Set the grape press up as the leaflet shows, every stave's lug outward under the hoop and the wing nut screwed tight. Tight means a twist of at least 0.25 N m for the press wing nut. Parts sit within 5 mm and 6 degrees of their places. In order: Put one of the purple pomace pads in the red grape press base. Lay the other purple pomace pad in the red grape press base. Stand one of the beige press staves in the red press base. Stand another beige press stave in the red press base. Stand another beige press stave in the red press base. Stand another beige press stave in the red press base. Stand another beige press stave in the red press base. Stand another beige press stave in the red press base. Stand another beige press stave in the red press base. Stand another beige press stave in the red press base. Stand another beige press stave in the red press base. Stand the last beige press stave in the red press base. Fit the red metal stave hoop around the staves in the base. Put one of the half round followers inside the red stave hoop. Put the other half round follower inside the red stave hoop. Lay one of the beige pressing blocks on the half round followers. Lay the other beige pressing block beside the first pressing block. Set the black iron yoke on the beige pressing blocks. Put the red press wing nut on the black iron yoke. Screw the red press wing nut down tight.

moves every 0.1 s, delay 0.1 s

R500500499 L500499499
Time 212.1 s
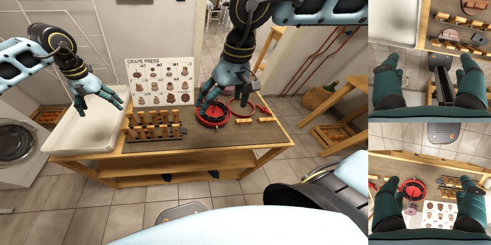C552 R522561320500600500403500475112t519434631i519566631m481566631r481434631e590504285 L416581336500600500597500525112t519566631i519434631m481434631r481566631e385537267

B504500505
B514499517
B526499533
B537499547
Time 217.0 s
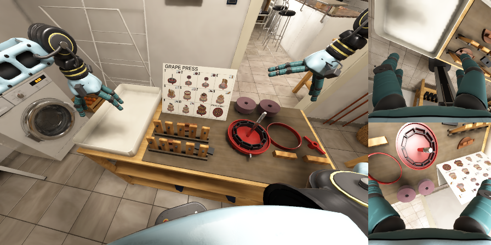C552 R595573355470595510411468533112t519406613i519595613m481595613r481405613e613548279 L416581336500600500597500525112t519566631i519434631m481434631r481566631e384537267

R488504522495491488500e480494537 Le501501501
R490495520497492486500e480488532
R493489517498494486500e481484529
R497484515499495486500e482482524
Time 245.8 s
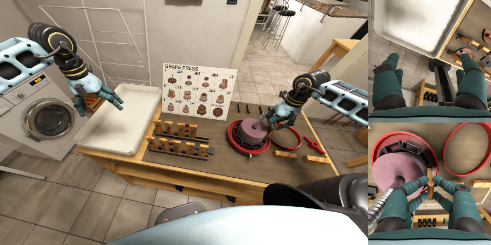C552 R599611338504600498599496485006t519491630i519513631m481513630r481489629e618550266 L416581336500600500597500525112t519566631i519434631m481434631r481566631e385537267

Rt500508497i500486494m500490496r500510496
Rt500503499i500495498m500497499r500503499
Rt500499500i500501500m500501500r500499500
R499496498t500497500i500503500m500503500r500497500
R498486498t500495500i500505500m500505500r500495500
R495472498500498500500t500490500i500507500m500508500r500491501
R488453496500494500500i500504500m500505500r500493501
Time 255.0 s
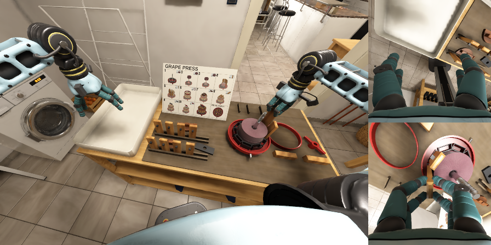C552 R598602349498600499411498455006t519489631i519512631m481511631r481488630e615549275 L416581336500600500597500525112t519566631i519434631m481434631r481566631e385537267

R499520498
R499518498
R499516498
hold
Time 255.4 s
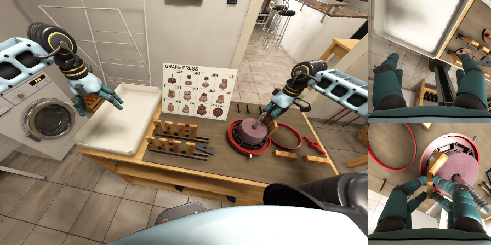C552 R597610349498600499411498455006t519489631i519512631m481511631r481488630e615550275 L416581336500600500597500525112t519566631i519434631m481434631r481566631e385537267

R499505499
hold
hold
R500500499
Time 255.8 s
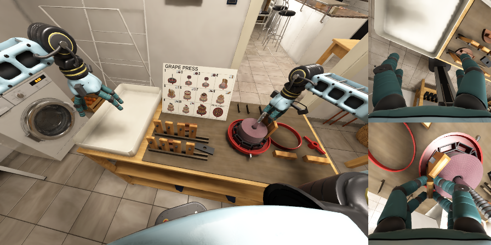C552 R597611349498600499411498455006t519489631i519512631m481511631r481488630e615550275 L416581336500600500597500525112t519566631i519434631m481434631r481566631e385538267

hold
Rt500506498i500490496m500490496r500508497
Rt500499500i500499500m500500501r500499500
R499499499t500498500i500502500m500502500r500498500
Rt500496500i500504500m500504500r500496500
R499492499500499500500t500492500i500508500m500508499r500492500
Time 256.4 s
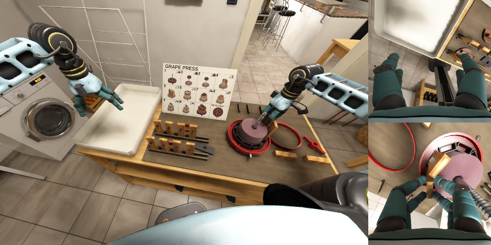C552 R597611349498600499411498455011t519487631i519514631m481513631r481486630e615550275 L416581336500600500597500525112t519566631i519434631m481434631r481566631e385537267

R498480498500497500500t500492500i500508500m500508500r500492501
R492463496500491500500i500505500m500506500r500496501
R484447493500482500500t500498500
R472441490500468500500m500501500
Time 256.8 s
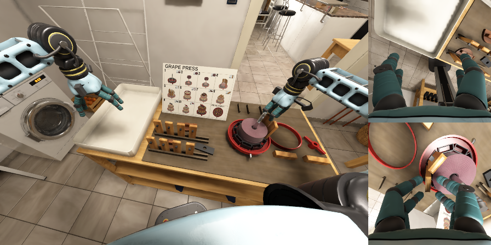C552 R595601349498600499415498447025t519479631i519521631m481520631r481480631e615549274 L416581336500600500597500525112t519566631i519434631m481434631r481566631e384537267

R460445486500453500500
R451461483500441500500
R445481481500434499500
R443497480500431499500
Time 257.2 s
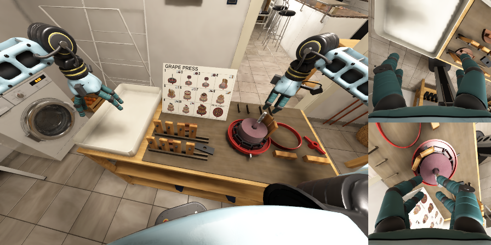C552 R581587344499600499458499409025t519479631i519521631m481521631r481480631e614548277 L416581336500600499597500525112t519566631i519434631m481434631r481566631e385537267

R442507480499431500500e494496515
R442511479499430500500e492495517 Le501498501
R442512479499430501500e490495520
R442513479500430501500e488497522
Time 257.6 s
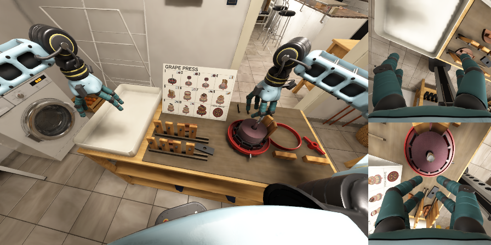C552 R563591338501600499535498406025t519479631i519521631m481521631r481480631e612547282 L416582336500600499597500525112t519566631i519434631m481434631r481566631e385538267

R442513479500430501500e486497525
R442513479500430501500e484495527
R441513479500430501500e479493531
R441513479499430501500e477495533
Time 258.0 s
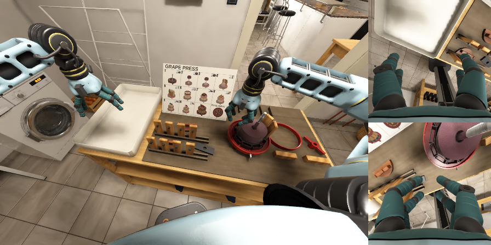C552 R544595332502600500591498459025t519479631i519521631m481521631r481480631e607545290 L416581336500600500597500525112t519566631i519434631m481434631r481566631e385537267

R442514479499430501500e472498535
R442514479499430501500e467498536
R442514479499429502500
R442514479499429502500
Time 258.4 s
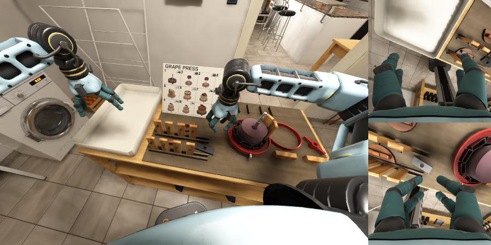C552 R523599325502600500589498546025t519479631i519521631m481521631r481480631e597544302 L416581336500600500597500525112t519566631i519434631m481434631r481566631e385537267

R443514479499430502500
R446517481500434502500
R452522482500442501500e459505525
R463524486500455501500
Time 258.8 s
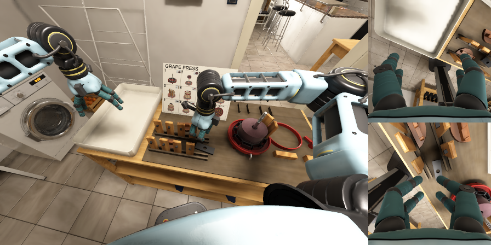C552 R508604320501600501543499590025t519479631i519521631m481521631r481480631e583545312 L416581336500600500597500525112t519566631i519434631m481434631r481566631e385537267

R477523490499471501500
R488518494499484501500
R495511497
hold
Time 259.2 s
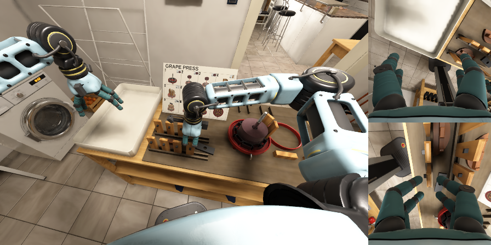C552 R502611318501600500518500598025t519479631i519521631m481521631r481480631e577547315 L416581336500600500597500525112t519566631i519434631m481434631r481566631e385537267

R500502499
hold
hold
hold
hold
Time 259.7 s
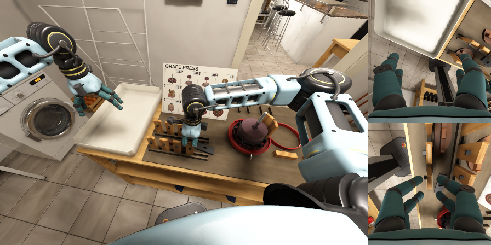C552 R502611318500600500518500598025t519479631i519521631m481521631r481480631e577547315 L416581336500600500597500525112t519566631i519434631m481434631r481566631e385537267

hold
R501499499
R502500499
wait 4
R500510499t500502500i500496499m500497499r500504499
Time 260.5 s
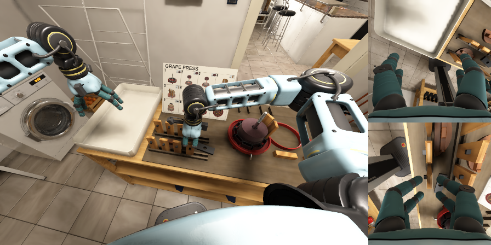C552 R502611318500600500518500598025t519479631i519521631m481521631r481480631e578547315 L416581336500600500597500525112t519566631i519434631m481434631r481566631e385537267

R500521499t500506498i500490497m500490497r500511497
R501526498t500503499i500495499m500496499r500505498
R501523498t500506498i500491497m500491497r500510497
R501514499501500501500t500502501i500498501m500499501r500502501
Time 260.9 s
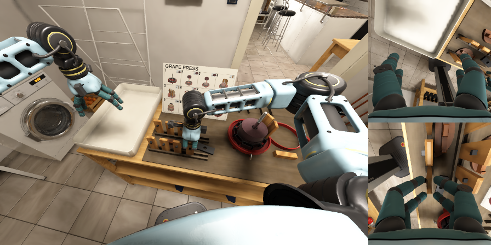C552 R502618318501600500518500598014t519484630i519514629m481515629r481487629e577550315 L416581336500600500597500525112t519566631i519434631m481434631r481566631e385537267

Rm500499502r500501502
Rt500501502i500505502m500505502r500495502
Rt500503501
Rt500504500
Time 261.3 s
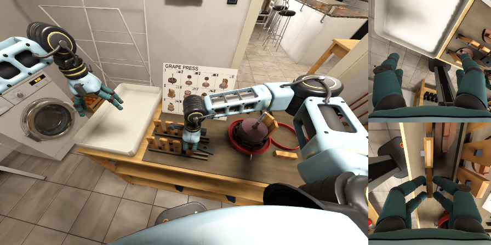C552 R502620318500600500518500598013t519486631i519515631m481517631r481485631e577551315 L416581336500600500597500525112t519566631i519434631m481434631r481566631e385537267

Rt500505500
Rt500505500
Rt500505500
hold
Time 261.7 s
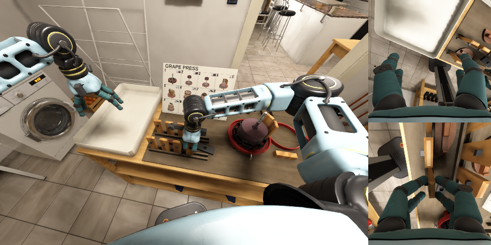C552 R502620318500600500518500598010t519492631i519518631m481518631r481483631e577551315 L416581336500600500597500525112t519566631i519434631m481434631r481566631e385537267

Rt500504498i500491497m500492498r500508497
Rt500508496i500483494m500485495r500516494
R500498499t500511493i500478490m500480491r500520491
R501487499500501500500t500512493i500481492m500484493r500515493
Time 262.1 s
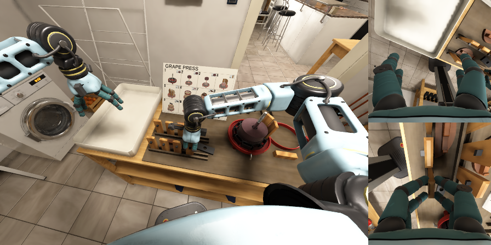C552 R502620318500600500518500598007t519492631i519515630m481514630r481491629e577551315 L416581336500600500597500525112t519566631i519434631m481434631r481566631e385537267

R505474501500505500500i500482492r500512494
R518462507500519500500m500486494
R532457514500535500500
R548460522500552500500
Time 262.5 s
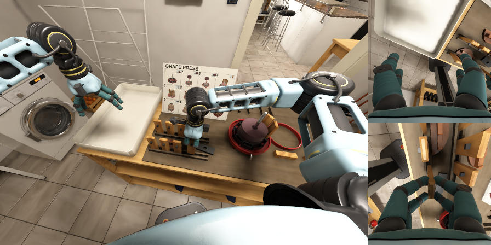C552 R506610320499600500534500594006t519492630i519515630m481514630r481491629e583547313 L416581336500600500597500525112t519566631i519434631m481434631r481566631e385537267

R558466526500562500500e546488469
R564471529499568499500e545492466
R565474530499571499500e541495465
R565474531499572499500e535498466
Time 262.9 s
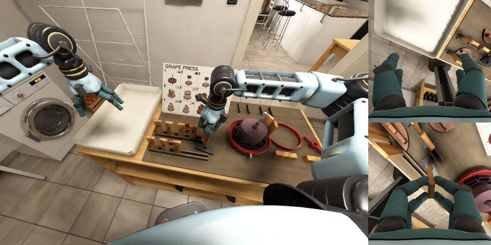C552 R525600329499600500588501548006t519492630i519515630m481514630r481491629e597545302 L416581336500600500597500525112t519566631i519434631m481434631r481566631e385537267

R565475530500572499500e529498468
R566474530500572499500
R566475530500572499500
R566475530500572499500
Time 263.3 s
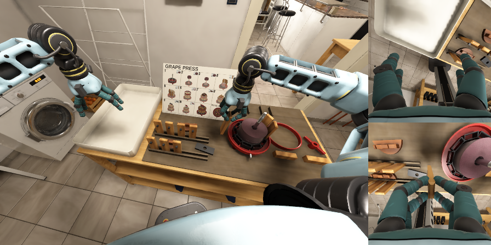C552 R549591341499600500591501459006t519492630i519515630m481514630r481491629e607545291 L416581336500600500597500525112t519566631i519434631m481434631r481566631e385537267

R566477530500572499500
R566482530500572499500
R565488531500572499500
R565495530500571499500
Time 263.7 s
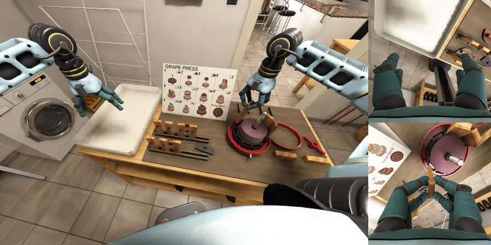C552 R571585351499600500533501406006t519492630i519515630m481514630r481491629e610545287 L416581336500600500597500525112t519566631i519434631m481434631r481566631e385537267

R564501529500570499500
R559511526500564499500
R550520522500555498500
R535523515500539498500
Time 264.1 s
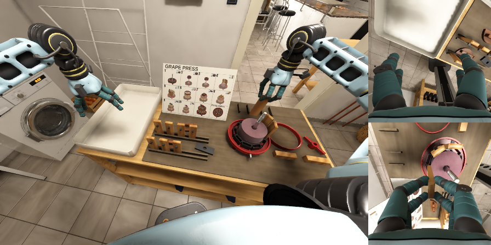C552 R587588359499600500471499404006t519492630i519515630m481514630r481491629e610546287 L416581336500600500597500525112t519566631i519434631m481434631r481566631e384537267

R520521509500523498500
R509514503501511499500
R503508500
hold
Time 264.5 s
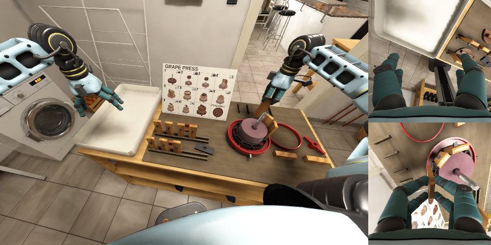C552 R593594362500600500452500412006t519492630i519515630m481514630r481491629e609547287 L416581336500600500597500525112t519566631i519434631m481434631r481566631e385537267

R500500499
hold
hold
hold
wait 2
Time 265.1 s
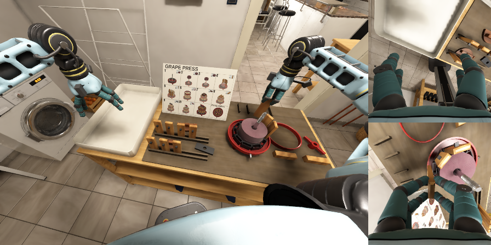C552 R593594362500600500452500412006t519492630i519515630m481514630r481491629e609547287 L416581336500600500597500525112t519566631i519434631m481434631r481566631e385537267

hold
hold
R498498498
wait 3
R495505493498499501500t500511495m500487495r500513494
R492512488497497502500
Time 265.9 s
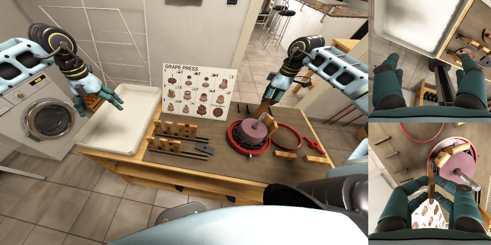C552 R592594361500600500452500412006t519492630i519515630m481514630r481491629e610547287 L416581336500600500597500525112t519566631i519434631m481434631r481566631e385537267

R491519486496497502500
R493523489
R495522493498499501500
R497521496
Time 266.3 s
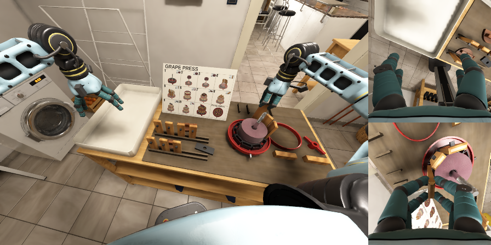C552 R590601358498600496454496411006t519492630i519515630m481514630r481491629e610548286 L416581336500600500597500525112t519566631i519434631m481434631r481566631e385537267

R499520498
R499520499e499500502 Le501501501
R499518499
R499515499
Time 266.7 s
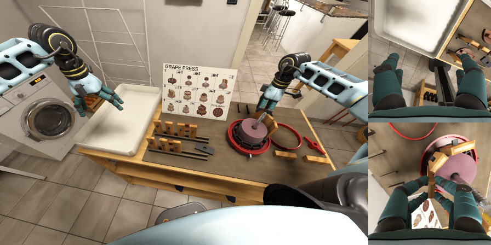C552 R590608358497600496455495411006t519492630i519515630m481514630r481491629e610549286 L416581336500600500597500525112t519566631i519434631m481434631r481566631e384538267

R499509498
hold
hold
hold
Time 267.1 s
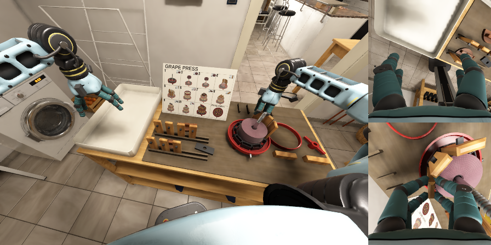C552 R590611358498600496455495411006t519492630i519515630m481514630r481491629e610549286 L416581336500600500597500525112t519566631i519434631m481434631r481566631e384538267

Rt500506498i500491497m500493498r500507497
Rt500501500i500499500m500501500r500501500
Rt500498500i500502500m500502500r500498500
Rt500496500i500504500m500504500r500496500
Rt500489500i500507500m500507500r500491501
Rt500488500i500508500m500507500r500490501
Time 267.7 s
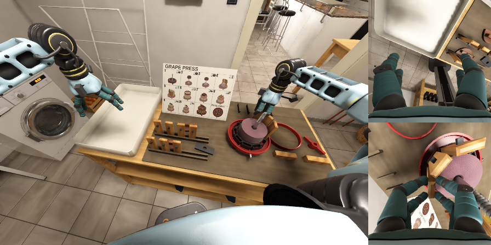C552 R590611358498600496455495411015t519487631i519519631m481518631r481487629e610549286 L416581336500600500597500525112t519566631i519434631m481434631r481566631e385538267

Rt500492500i500503500m500502500r500493501
Ri500499500r500496501
R500498499
Rr500499501
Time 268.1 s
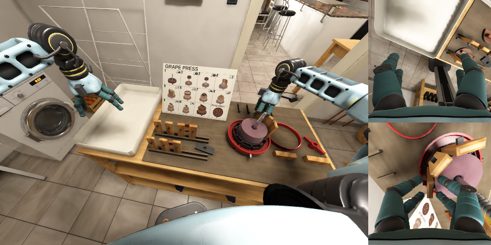C552 R590611358497600496455495411026t519479631i519521631m481521630r481480630e610549286 L416581336500600500597500525112t519566631i519434631m481434631r481566631e385538267

R499491499500499500500
R496480499500497500500
R487471500501486500500
R472468502501470500500
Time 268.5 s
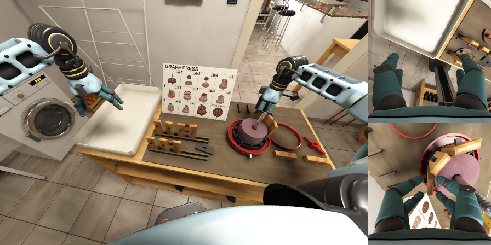C552 R589606358498600496459495409025t519479631i519521631m481520630r481479631e610548286 L416581336500600500597500525112t519566631i519434631m481434631r481566631e384538267

R456474503501453500500
R446484503501441499500
R440494502501434500500e482495525
R439500499501432500500e481494525
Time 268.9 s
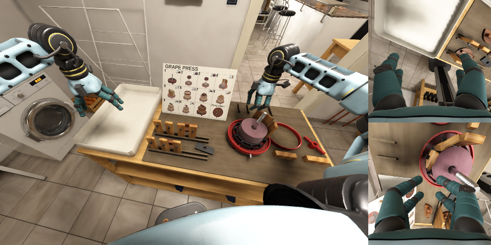C552 R573600359501600497517497402025t519479631i519521631m481520630r481479631e606547292 L416581336500600500597500525112t519566631i519434631m481434631r481566631e385538267

R439502497501431500500
R440503494501431501500
R440503492500431501500
R441504489500431501500
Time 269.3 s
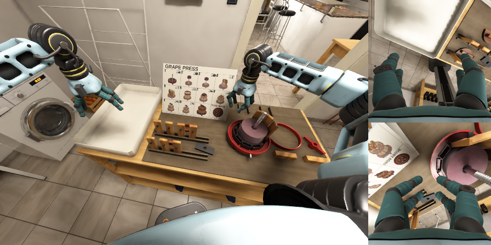C552 R553601359503600498582497443025t519479631i519521631m481520630r481479631e600546299 L416581336500600500597500525112t519566631i519434631m481434631r481566631e385538267

R441504487500431501500
R441504485500431502500e478498519
R442504482500431502500e476497519
R443504480500431502500
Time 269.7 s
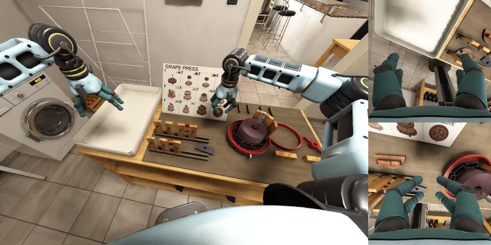C552 R534603354502600500598498519025t519479631i519521631m481520630r481479631e593546306 L416581336500600500597500525112t519566631i519434631m481434631r481566631e385538267

R444504478499431502500
R444504476499432502500
R448508476499436501500
R454514476499443501500
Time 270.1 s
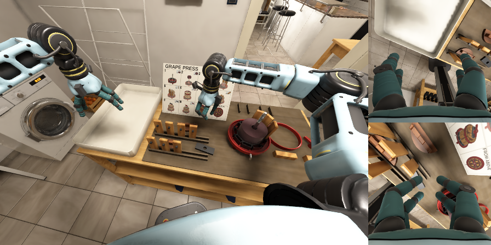C552 R514605346501600500550499587025t519479631i519521631m481520630r481479631e583546312 L416581336500600500597500525112t519566631i519434631m481434631r481566631e385537267

R465518481499456501500
R478519487500471501500
R489516493500485501500
R497510496
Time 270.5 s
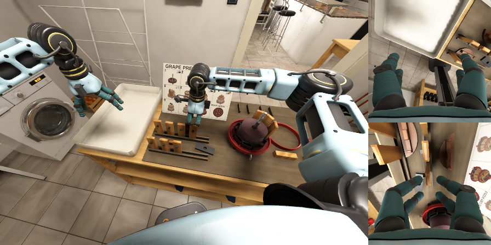C552 R506611342501600500519500598025t519479631i519521631m481520630r481479631e578548315 L416581336500600500597500525112t519566631i519434631m481434631r481566631e385537267

hold
R500501499
R500500499
hold
hold
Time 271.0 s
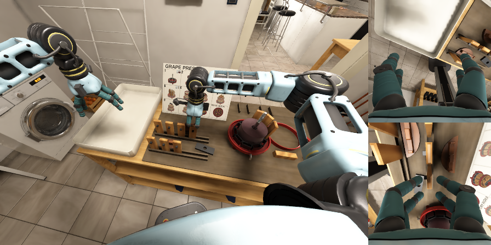C552 R506611342500600500518500598025t519479631i519521631m481520630r481479631e577549315 L416581336500600500597500525112t519566631i519434631m481434631r481566631e385537267

hold
hold
R501500499
R502500500
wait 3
R501511498m500501500e499501501
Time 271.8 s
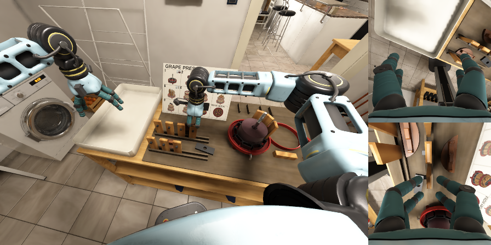C552 R506612342500600500518500598025t519479631i519521631m481520630r481479631e578549315 L416581336500600500597500525112t519566631i519434631m481434631r481566631e385537267

R501521498t500503499i500495499m500495499r500506498
R501525498t500502500i500498500m500498500r500502500
R501523499t500503500i500495499m500495499r500506499
R501515499t500502501i500497501m500498501r500503501
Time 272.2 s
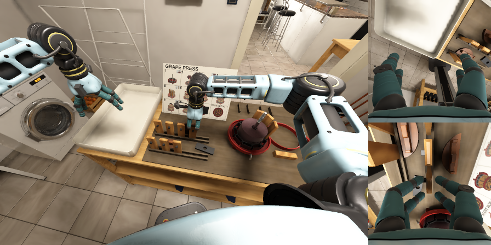C552 R506619342500600500518500598020t519482630i519518630m481518630r481483630e577551315 L416581336500600500597500525112t519566631i519434631m481434631r481566631e385537267

Rt500503501i500497501m500497501r500503501
Rt500504501i500497501r500503501
Rt500505500i500495500m500496500r500504500
Rt500506500i500495500m500495500r500505500
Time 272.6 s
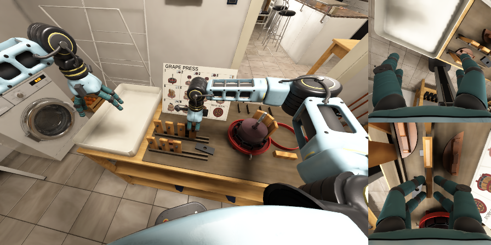C552 R507621342500600500518500598012t519486631i519514631m481515631r481486631e577552315 L416581336500600500597500525112t519566631i519434631m481434631r481566631e385537267

Rt500506500i500495500m500495500r500505500
Rt500502499i500497499m500498499r500502499
Rt500506497i500490495m500491496r500509496
Rt500510494i500482491m500484492r500516491
R500497499t500513494i500480490m500481491r500519490
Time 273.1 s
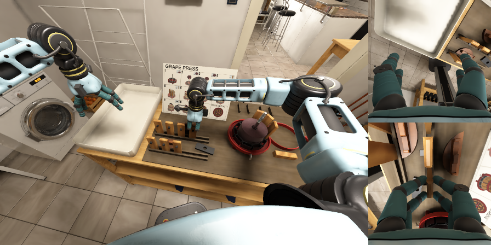C552 R507621342500600500518500598007t519489631i519512631m481512631r481489631e577552315 L416581336500600500597500525112t519566631i519434631m481434631r481566631e385537267

R501488499
R504476499500504500500
R515465503500516500500r500517492
R527460507500531500500
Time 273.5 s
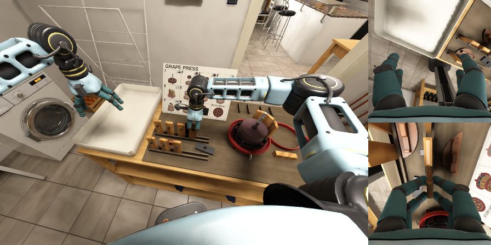C552 R507616342500600500521500598006t519489630i519512631m481512630r481490630e579549314 L416581336500600500597500525112t519566631i519434631m481434631r481566631e385537267

R542464512500546500500
R551472515500557500500
R557478517500563500500
R558481517500566500500e532494477
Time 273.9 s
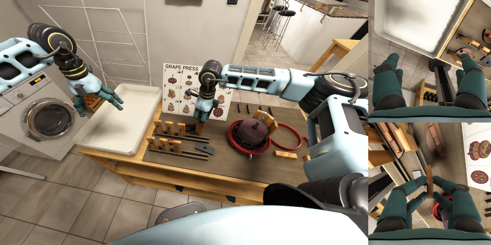C552 R520605347500600500566500575006t519489630i519512631m481512630r481490630e589546309 L416581336500600500597500525112t519566631i519434631m481434631r481566631e385537267

R559482517500566500500e529494477
R559482517500567499500e524494479
R558483517499566499500
R558482516499566499500
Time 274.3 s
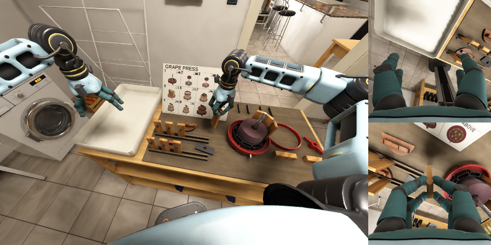C552 R542599353499600500600501500006t519489630i519512631m481512630r481490630e598545301 L416581336500600500597500525112t519566631i519434631m481434631r481566631e385538267

R558482517500566499500
R559482517500567499500
R558483517500566499500
R557484516500565499500
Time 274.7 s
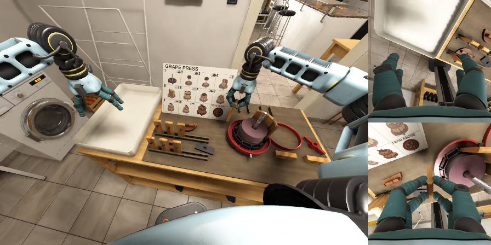C552 R559594359499600500579501438006t519489630i519512631m481512630r481490630e604545295 L416581336500600500597500525112t519566631i519434631m481434631r481566631e385537267

R551490514500558499500
R543498512500550499500
R530506508500535499500
R518510504500521499500
